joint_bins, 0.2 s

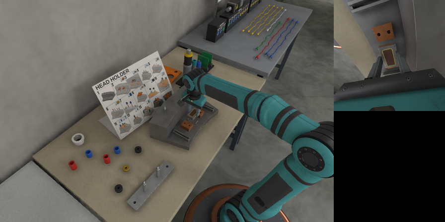R joints -12 -13 121 -6 70 71, 509 73 97, 6 -9 -99, 84 54 0, 40. Base. Camera -211 488 949, 65 -24 -72, -35 -94 1

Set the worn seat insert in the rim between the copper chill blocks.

128 128 130 128 126 129 69 128 128 128
